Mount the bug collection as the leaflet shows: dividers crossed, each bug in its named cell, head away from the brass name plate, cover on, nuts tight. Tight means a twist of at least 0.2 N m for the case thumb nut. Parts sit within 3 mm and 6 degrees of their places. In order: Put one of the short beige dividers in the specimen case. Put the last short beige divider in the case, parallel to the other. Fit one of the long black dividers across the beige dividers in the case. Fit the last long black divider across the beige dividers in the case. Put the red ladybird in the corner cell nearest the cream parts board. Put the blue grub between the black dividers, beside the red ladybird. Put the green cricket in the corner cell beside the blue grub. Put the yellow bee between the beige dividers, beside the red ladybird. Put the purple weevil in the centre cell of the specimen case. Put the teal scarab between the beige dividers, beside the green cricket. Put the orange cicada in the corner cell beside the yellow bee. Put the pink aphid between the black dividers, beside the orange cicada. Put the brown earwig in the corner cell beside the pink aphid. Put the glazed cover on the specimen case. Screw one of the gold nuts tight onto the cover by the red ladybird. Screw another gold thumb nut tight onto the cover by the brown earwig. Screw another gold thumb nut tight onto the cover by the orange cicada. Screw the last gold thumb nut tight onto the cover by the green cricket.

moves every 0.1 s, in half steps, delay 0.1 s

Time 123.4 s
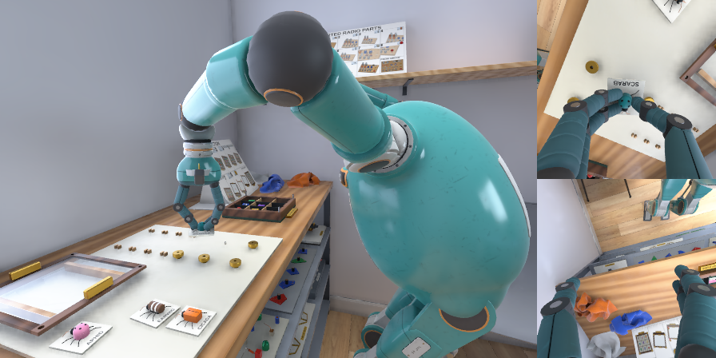C510 R580514546500600501448501414126t500425646i512574647m488574647e648483560 L462549392495600501403496477012t500515645i512486646m488486646e505482329

L531500607502472502500
L531500605502474502500e427528572
L531500605504474502500
L531500605502474500500
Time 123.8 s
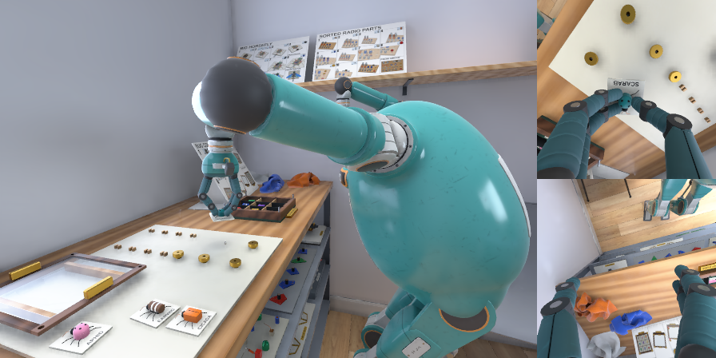C510 R580514546500600501448501414126t500425646i512574647m488574647e648483560 L469549416493600501409494458012t500515645i512486646m488486646e488489342

L531502605502472500500
L531500607502472502500t500496499i500505498m500504499
L531500605502474502500e459512617
L531500605502474502500e470508618
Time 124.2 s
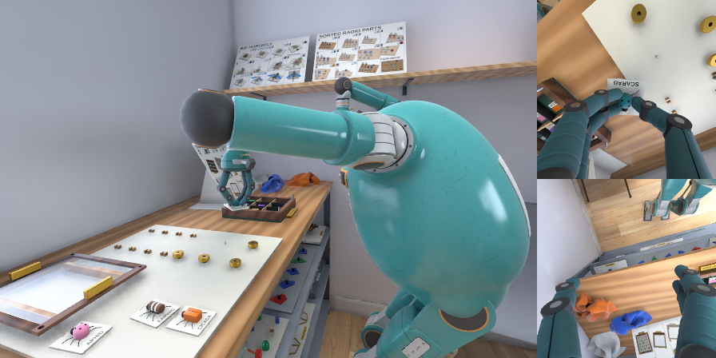C510 R580514546500600501448501414126t500425646i512574647m488574647e648483560 L475549436492600501418494443012t500515645i512486646m488486646e475495364

L531500605500474502500e480504621
L531498607500474502500
L531500605502474504500
L531500605502474504500
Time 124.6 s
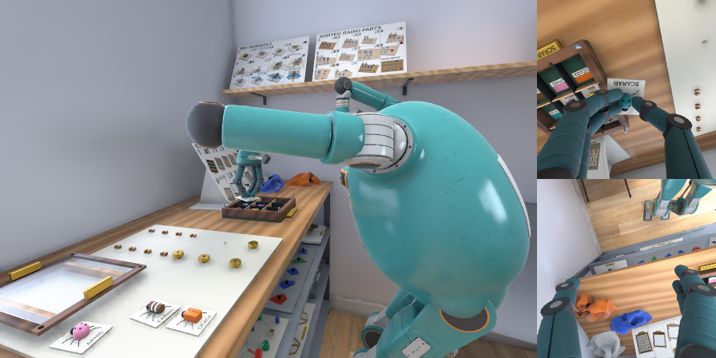C510 R580514546500600501448501414126t500425646i512574647m488574647e648483560 L482549462490600499433493426012t500515645i512487646m488487646e470496390

L531500605502474502500
L530502601500476502500e529488608
L526502578500482502500e536434577
L517502549500488502500e543390548
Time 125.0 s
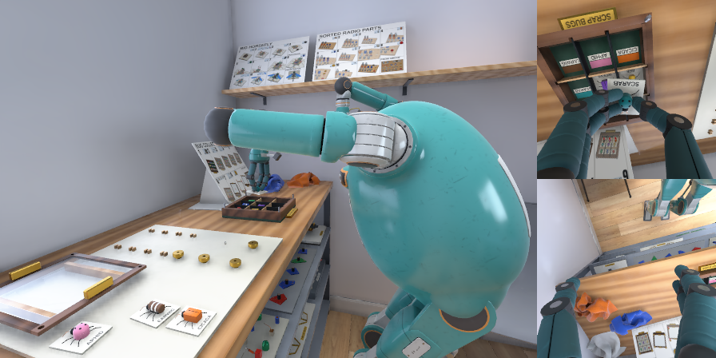C510 R580514546500600501448501414126t500425646i512574647m488574647e648483560 L489549485488599497449492414012t500515645i512487646m488487646e474496415

L507502533502490500500e546394536
L505502534504490500500e544424536
Re504494496 L507504533502492500500e540454538
L510508537500492500500e541468544
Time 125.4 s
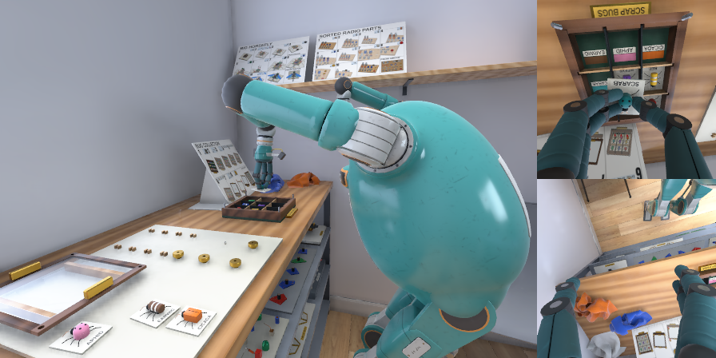C510 R580514546500600501448501415126t500425646i512574647m488574647e648483559 L491550495488599496457491410011t500515645i512487646m488487646e484475425

Re496508504 L514526543500486502500e552474559
L515532549502484502500e563472564
L509540533500488502500e549488551
L501534514500492502500e529496529
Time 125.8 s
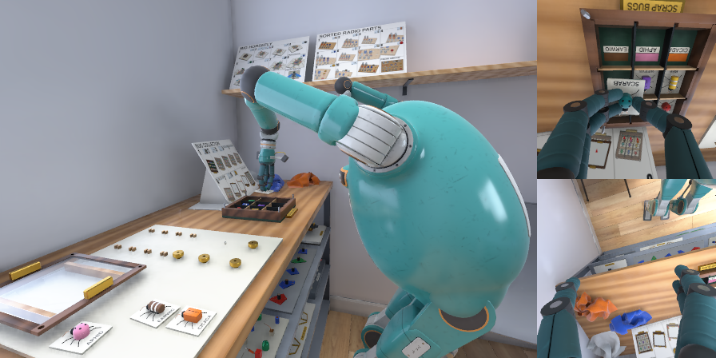C510 R580514546500600501448501414126t500425646i512574647m488574647e648483560 L494554504487599495465491407011t500515645i512487646m488487646e495469437

L498518502
hold
hold
hold
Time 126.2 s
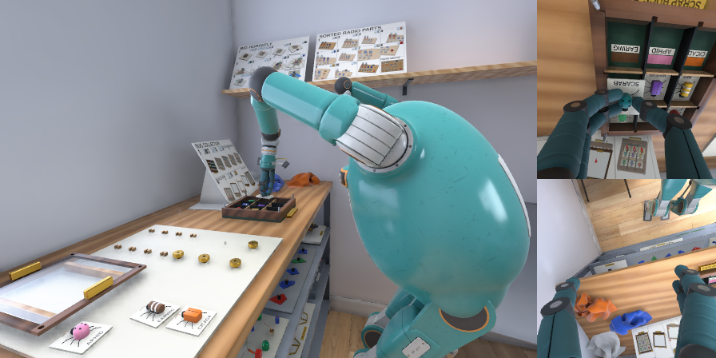C510 R580514546500600501448501414126t500425646i512574647m488574647e648483560 L494559505487599495469491405012t500515645i512487646m488487646e499469441

hold
L502502500
L502504500500502498500
L502506500
L500506500
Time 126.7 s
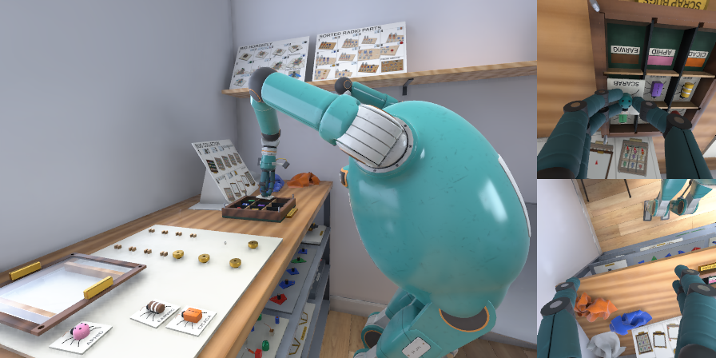C510 R580514546500600501448501414126t500425646i512574647m488574647e648483560 L495560505488599495468491406012t500515645i512487646m488487646e499469441

L500506500
L500506500
L500506502
L500506502
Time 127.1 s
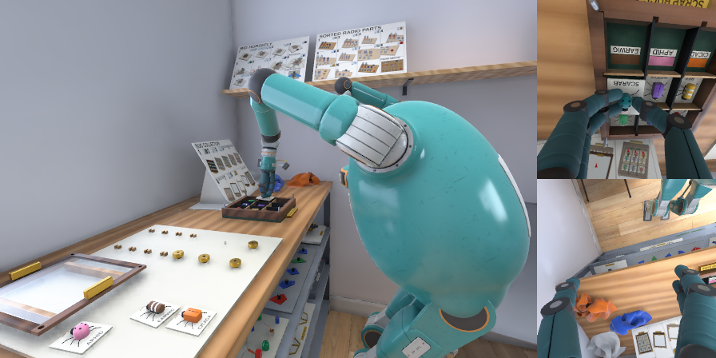C510 R580514546500600501448501414126t500425646i512574647m488574647e648483560 L495561505488599495468491406012t500515645i512487646m488487646e498470441

L502506502
L502506500t500494498i500503499
L502506500
L500506500502500498500
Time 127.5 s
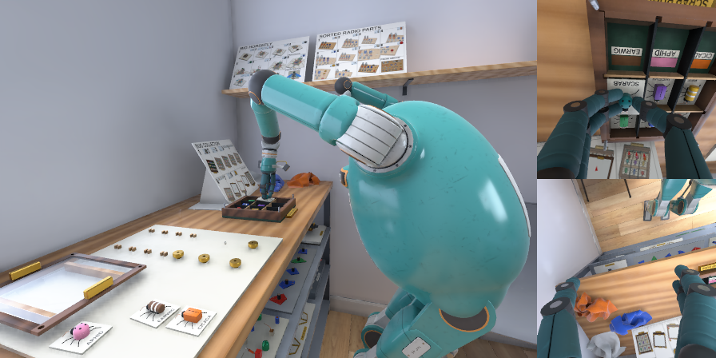C510 R580514546500600501448501414126t500425646i512574647m488574647e648483560 L495562506488599495468491406011t500515645i512487646m488487646e499470442

L498508498505500491500
L496508496510500483500
L494508497512500479500
L494510497510500481500
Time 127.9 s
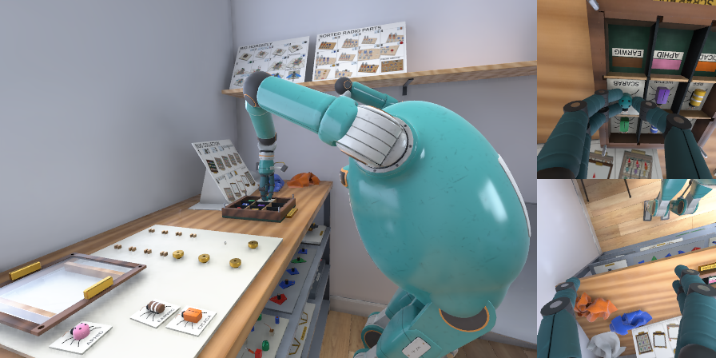C510 R580514546500600501448501414126t500425646i512574647m488574647e648483560 L495564505496600500467499405011t500515645i512487646m488487646e495472439

L498510498507500489500
L500510500
L500510500
L500512500
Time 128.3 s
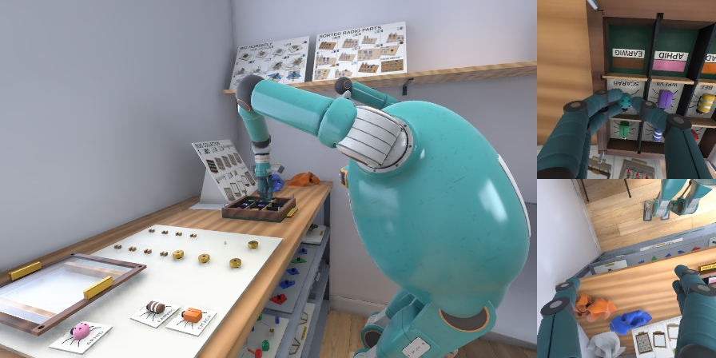C510 R580514546500600501448501414126t500425646i512574647m488574647e648483560 L494566505503600504467505406011t500515645i512487646m488487646e490475435

L500500500
hold
hold
hold
hold
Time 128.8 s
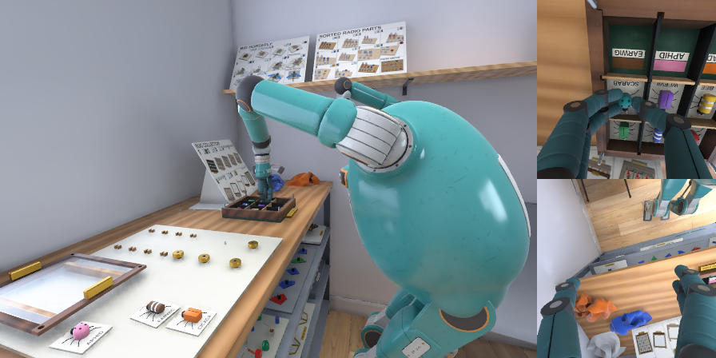C510 R580514546500600501448501414126t500425646i512574647m488574647e648483560 L494566505503600504467505406011t500515645i512487646m488487646e490475435

hold
Li500504499m500504498
Lt500498499i500502499m500502499
L498498500t500501500i500499500m500499500
L498496500t500502500i500498500m500498500
L500490500t500503500i500497500m500497500
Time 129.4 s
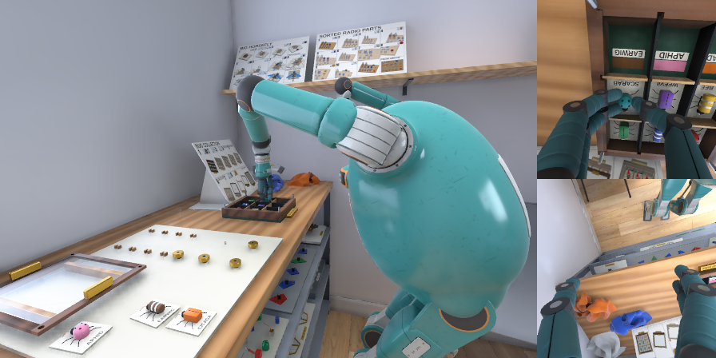C510 R580514546500600501448501414126t500425646i512574647m488574647e648483560 L494566505503600504467505406013t500515645i512486646m488486646e490475435

L500476498t500504500i500496500m500496500
L499462494t500509500i500491500m500491500
L496444480t500512500i500488500m500488500
L494434464
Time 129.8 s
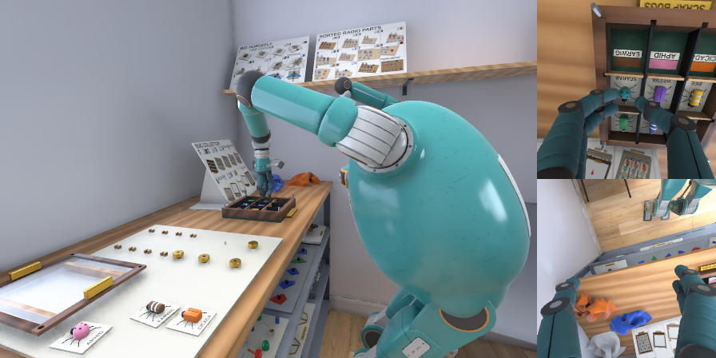C510 R580514546500600501448501414126t500425646i512574647m488574647e648483560 L494561505503600504468505406022t500520645i512481646m488482646e491472434

L492444442
L488462421
L484480405
L483492395m500499500
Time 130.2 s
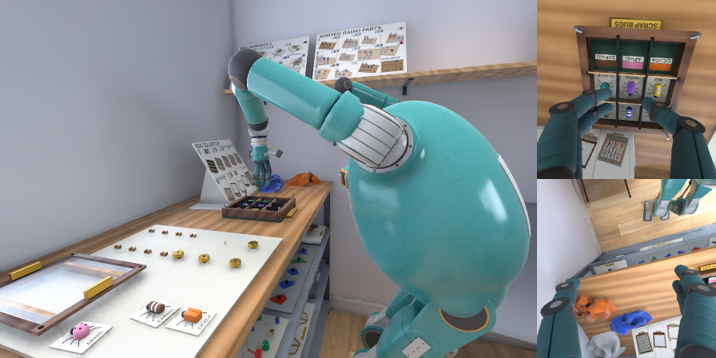C510 R580514546500600501448501414126t500425646i512574647m488574647e648483560 L492549490503600505467505406041t500530645i512472646m488472646e488463421

L481500391
L481500393
L483500393
L483500391
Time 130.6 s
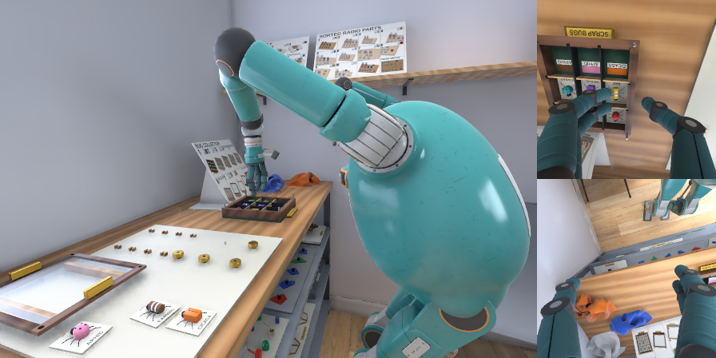C510 R580514546500600501448500414126t500425646i512574647m488574647e648483560 L488549467503600505467506406041t500530645i512472646m488471646e485459399

L483500391
L483500393
L483502393498502500500
L481502393e517542384
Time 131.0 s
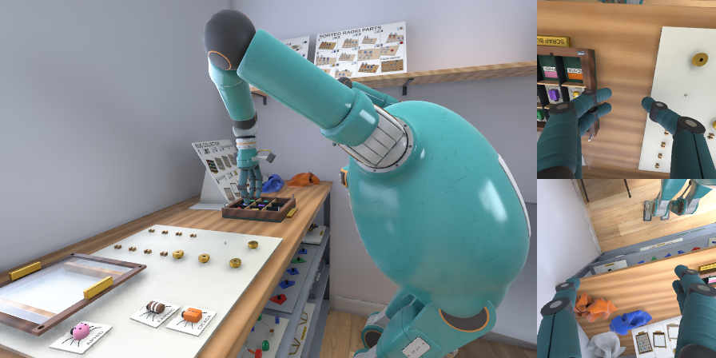C510 R580514546500600501448500414126t500425646i512574647m488574647e648483560 L484549443503600505467506406041t500530645i512472646m488471646e485461374

L481500393e524556379
L481500391e537560384
L483500391498500502500
L483500393
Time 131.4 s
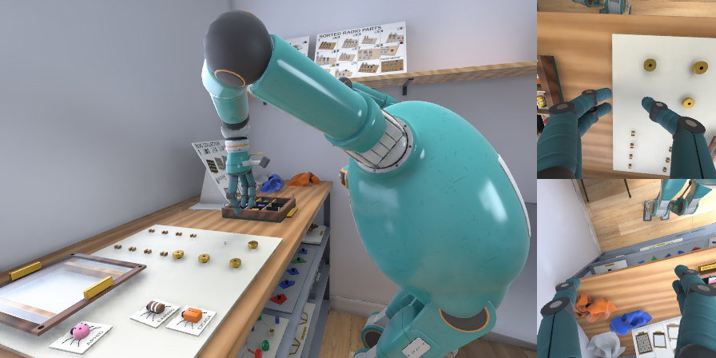C510 R580514546500600501448501414126t500425646i512574647m488574647e648484560 L480549419503600505467505406041t500530645i512472646m488471646e491472348

L483500393
L483500393
L481500393
L481500391
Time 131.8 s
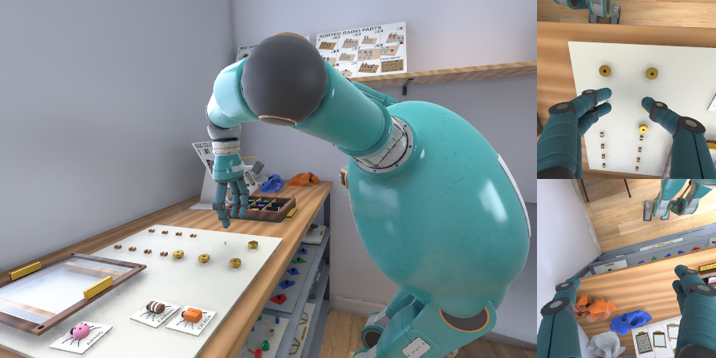C510 R580514546500600501448500414126t500425646i512574647m488574647e648484560 L477549396502600505467505406041t500530645i512472646m488471646e505487327

L481500391
L481500393
L481500393
L481500393e558514478
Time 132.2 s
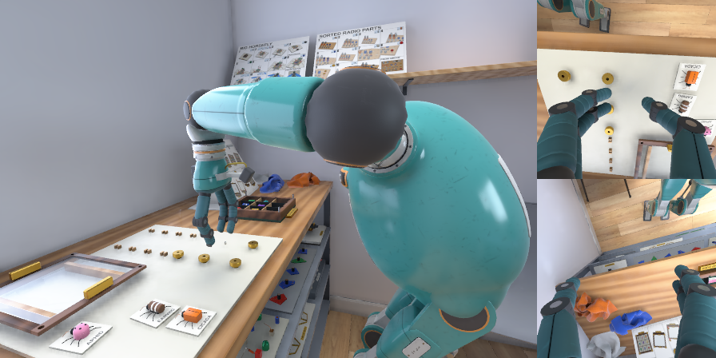C510 R580514546500600501448501414126t500425646i512574647m488574647e648484560 L473549372502600505467505406041t500530645i512472646m488471646e521498316

L481504393e557492482
L482512397498500502500e549488487
L485526415e533500493
L490536437e524496496
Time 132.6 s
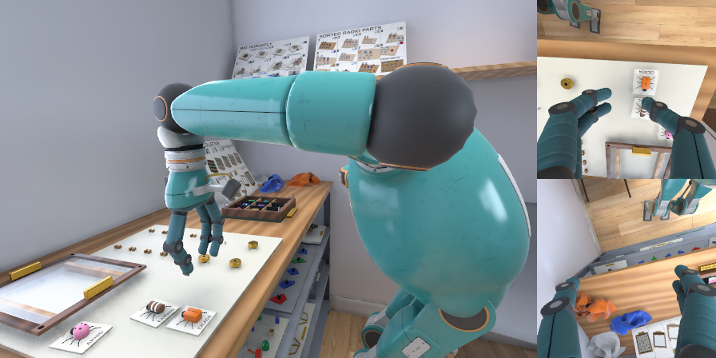C510 R580514546500600501448501414126t500425646i512574647m488574647e648483560 L470551349502600505467505406041t500530645i512472646m488471646e533499312

L494540462e514484499
L496534484
L498520496
hold
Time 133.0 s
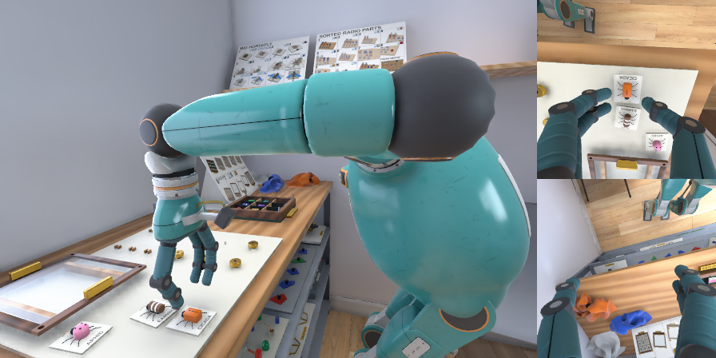C510 R580514546500600501448501414126t500425646i512574647m488574647e648483560 L469558342502600504467505406041t500530645i512472646m488471646e537497312

hold
hold
L500518502500498498500t500495500i500504500m500504500
L498538504
L498542502498500498500
